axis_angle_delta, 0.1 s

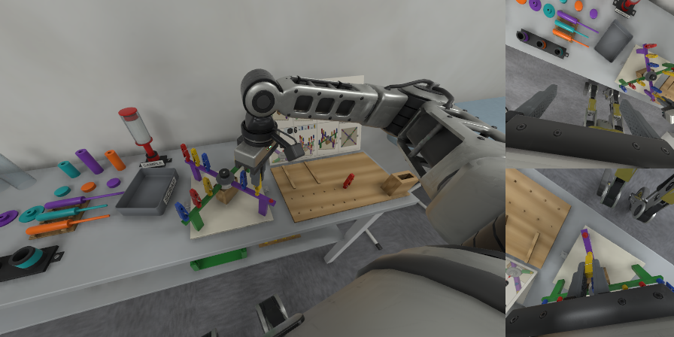R 367 -159 158, 0 0 -100, -57 82 0, 11. L 437 230 425, 0 0 -100, 0 -100 0, 110. Base. Head -24 45. Camera 114 -33 475, 65 -29 -71, -41 -91 0

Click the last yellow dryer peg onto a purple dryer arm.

right position: 0.0 0.1 -0.5; gripper: 0.0
left position: 0.0 0.0 0.0
base: 0.0 0.0 0.0
